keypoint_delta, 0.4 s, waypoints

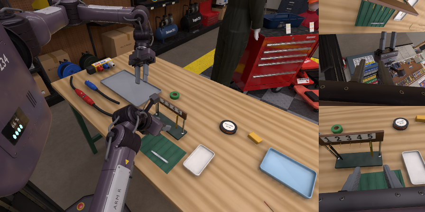R 10 498 447, 51 69 51, 71 0 -71, 50. L -76 383 587, 0 60 -80, 84 -43 -33, 28. Camera 1484, 0 67 74, 100 0 0

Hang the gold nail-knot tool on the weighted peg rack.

done
